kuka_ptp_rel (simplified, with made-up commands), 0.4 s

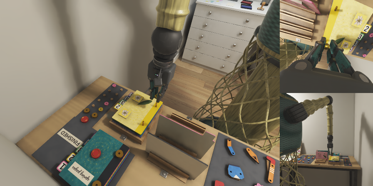R joints 124 -7 8 119 -27 -5 3, 589 -116 942, 0 0 -100, 56 -83 0, 15. Torso joints 844. Base. Camera 834 220 1375, -31 -62 -72, -91 42 3

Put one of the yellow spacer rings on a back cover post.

PTP_REL {A1 -3.54, A2 -1.54, A3 -1.19, A4 -1.41, A5 0.33, A6 2.56, A7 0.31}
GRIP(12.1)
